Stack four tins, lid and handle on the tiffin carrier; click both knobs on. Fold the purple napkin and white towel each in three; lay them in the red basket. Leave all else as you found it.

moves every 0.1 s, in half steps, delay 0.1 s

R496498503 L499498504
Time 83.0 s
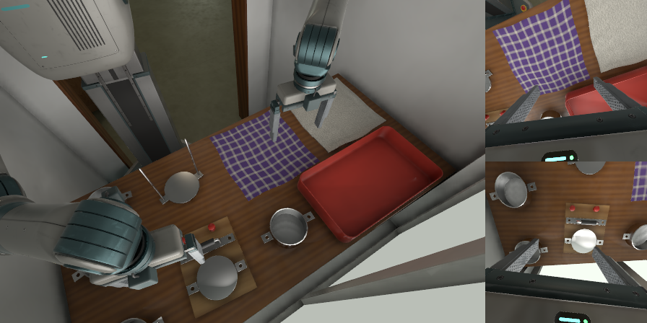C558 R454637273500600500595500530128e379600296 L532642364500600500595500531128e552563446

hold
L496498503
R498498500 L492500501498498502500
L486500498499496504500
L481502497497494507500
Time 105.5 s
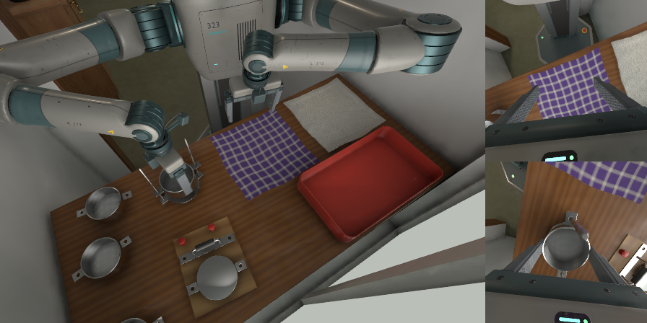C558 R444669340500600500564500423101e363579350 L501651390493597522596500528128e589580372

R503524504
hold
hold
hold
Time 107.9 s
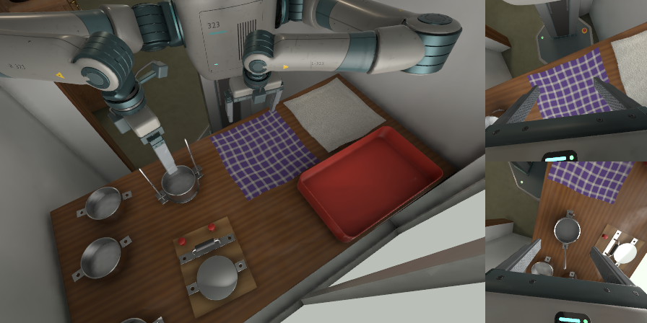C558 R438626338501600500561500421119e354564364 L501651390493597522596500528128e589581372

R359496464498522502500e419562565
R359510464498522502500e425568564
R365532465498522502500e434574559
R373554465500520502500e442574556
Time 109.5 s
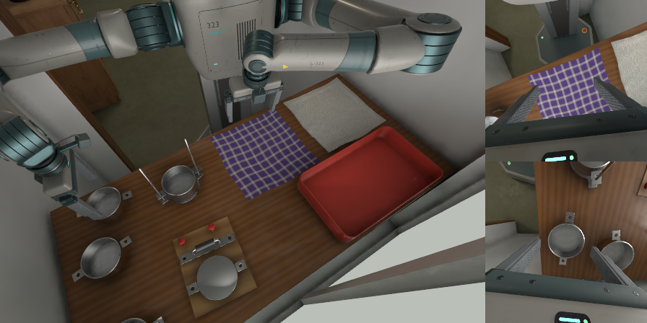C558 R389659324500600499539499408119e331595387 L501651390493597522596500528128e590581372

R500540502
R500562502502500502500
R500570502
R502564502
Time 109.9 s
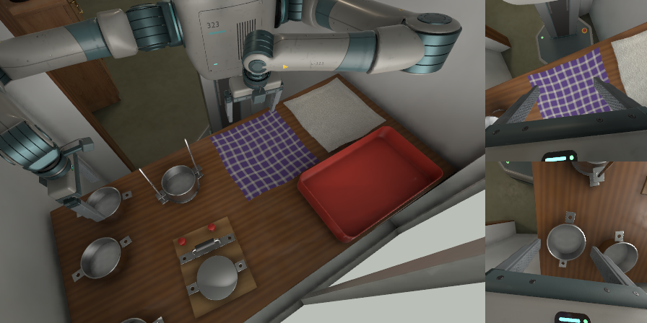C558 R389665324500600500539500408119e331596386 L501650390493597522596500528128e590581372

R502550502
R500530502
R500512502
hold
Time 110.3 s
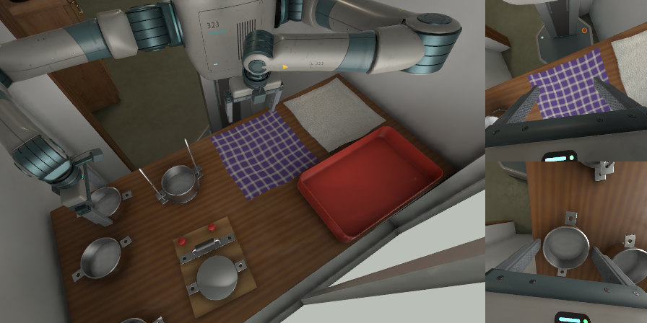C558 R389673324499600501539501408119e331597386 L501651390493597522596500528128e590581372

R503498504500500500460
R503498504500500500460
R500498502500500500460
R500498502500500500490
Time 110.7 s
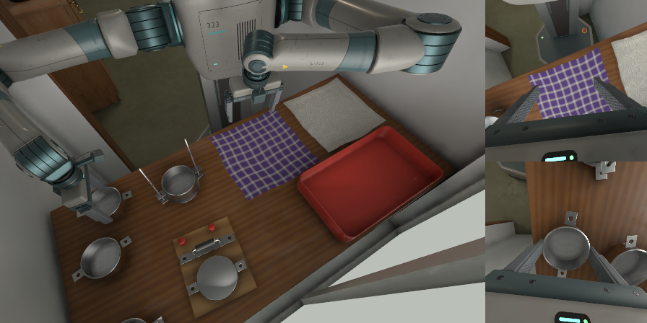C558 R389674324500600500539501408101e331597386 L501650390493597522596500528128e590581372

R500498502500500500490
R500498502500500500490
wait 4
R502470502
R503438504
R507400505
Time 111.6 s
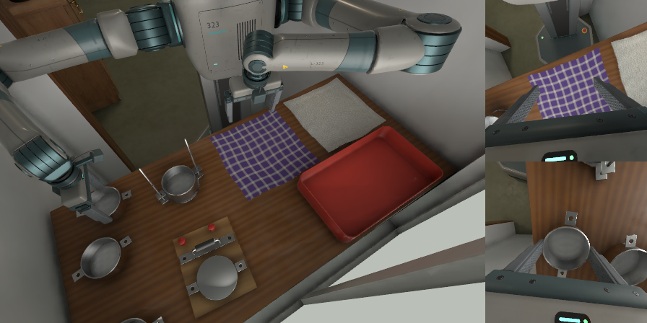C558 R389671324500600500539500408101e331597386 L500651390493597522596500528128e590581372

R513376508498498500500
R524362512500496500500
R535358517500494500500
R542358522500494500500e520448473
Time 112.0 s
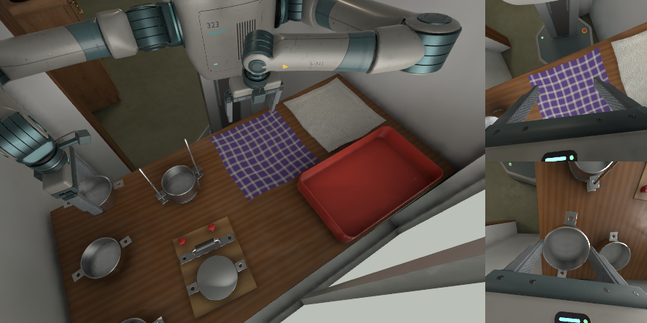C558 R392651325500600500540500408101e332593385 L501650390493597522596500528128e590581372

R548360523500492500500e527436467
R557364527500490500500e531432465
R570374532500488502500
R587394541500486500500
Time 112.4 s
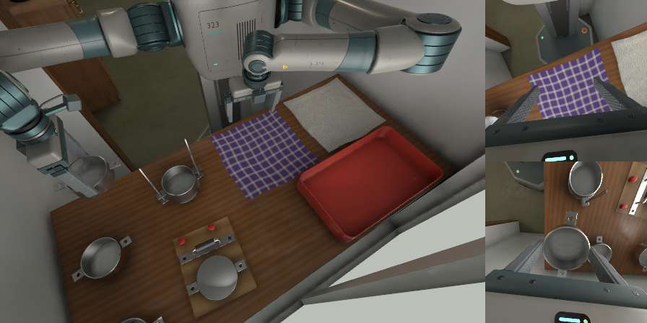C558 R400629329500600499545499411101e336583380 L501651390493597522596500528128e590581372

R604416546500484500500
R620446554502480500500
R628468557502478500500e562428446
R633486558502478500500e568428445
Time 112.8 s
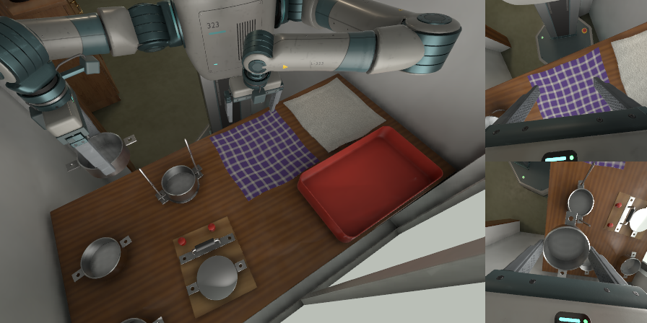C558 R417618336499600500553500415101e344572372 L501650390494597522596500528128e590581372

R628494557500480498500
R609498550500482498500
R585500539500486498500
R555500526
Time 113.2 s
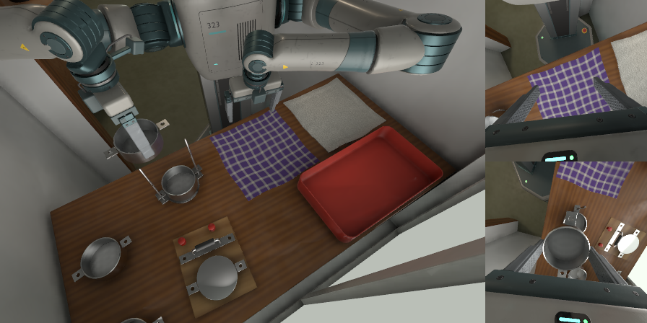C558 R435618344499600499562500421101e354562365 L501651390493597522596500528128e589580372

R528500514502496498500
hold
hold
hold
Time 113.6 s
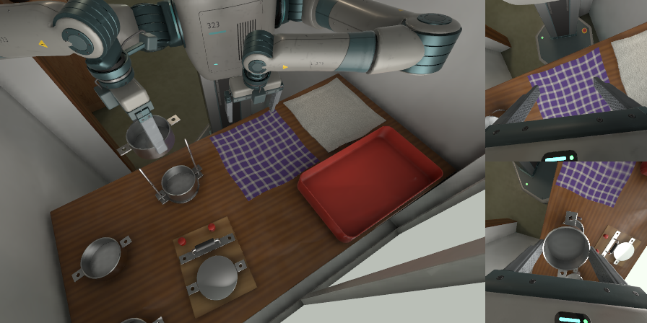C558 R439618346500600500563500422101e357561363 L500651390494597522596500528128e589580372

hold
R513512492
R523530480
R530544471
R530552469500498500500
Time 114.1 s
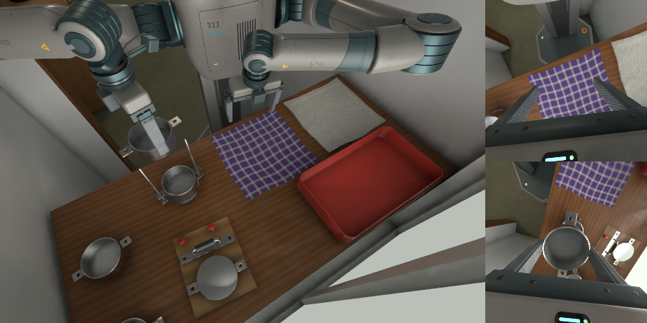C558 R441621344500600500563500422101e359562360 L501650390493597522596500528128e589580372

R521548478
R513544490
R506540499498500500500
R502542502e503512491
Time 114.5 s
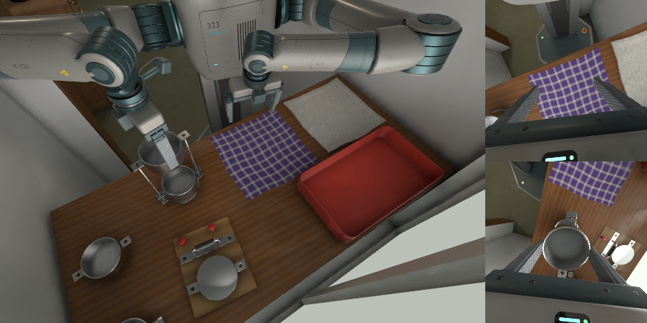C558 R444629340500600500564500423101e361565357 L501651390493597522596500528128e589580372

R502554502
R501568504
R501588504
R501600504
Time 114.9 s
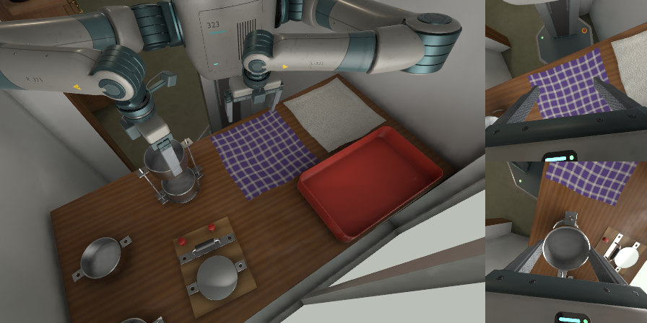C558 R444638340499600500564500423101e361568355 L501651390493597522596500528128e589580372

R501602504
R502596502e505542481
R503576504
R503558504500500500515
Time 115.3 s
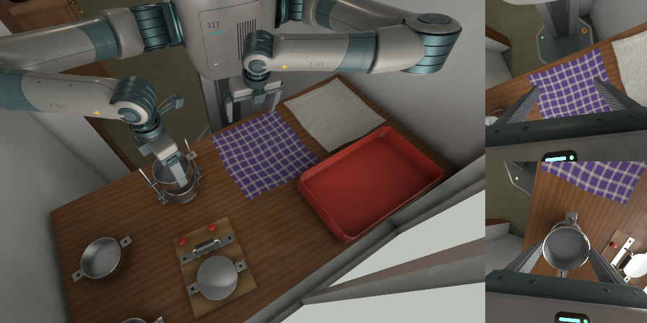C558 R444655340499600500564500423101e362575352 L500651390493597522596500528128e589581372

R503534504
hold
R500504502
hold
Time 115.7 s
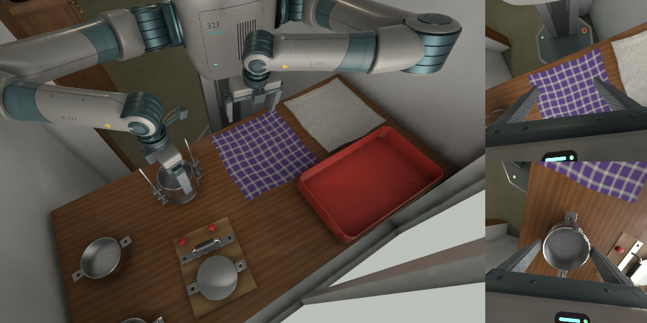C558 R444661340500600500564500423116e362577351 L501650390493597522596500528128e589580372

hold
hold
R500470502
R502438502
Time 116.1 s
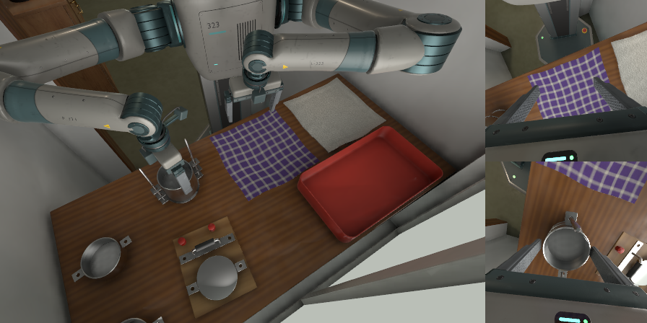C558 R444660340500600500564500423116e362577351 L501651390493597522596500528128e589581372

R502400502
R501376504e497444523
R500360502e500436524
R498358498e500436526
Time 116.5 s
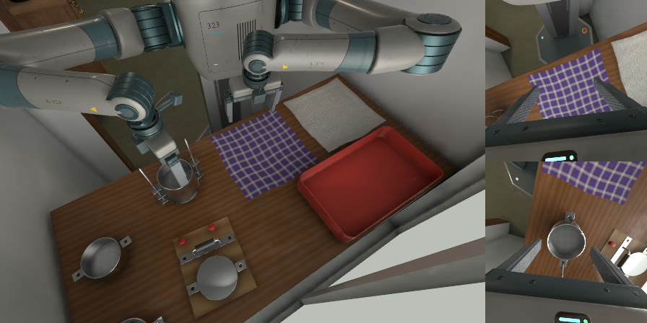C558 R444643340500600500564500423116e361570355 L501651390493597522596500528128e589581372

R480374477
R456402450500500500503
R431438422
R416470404500502500500
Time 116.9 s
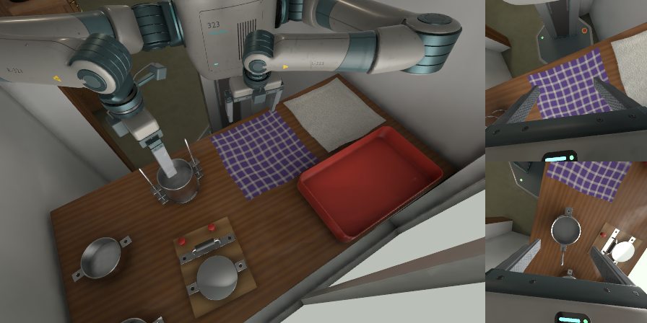C558 R439626334500600500564500423119e358565360 L501651390493597522596500528128e589581372

R409490395
R408502391
R408516393e483528505
R410532395498502502500e488528500
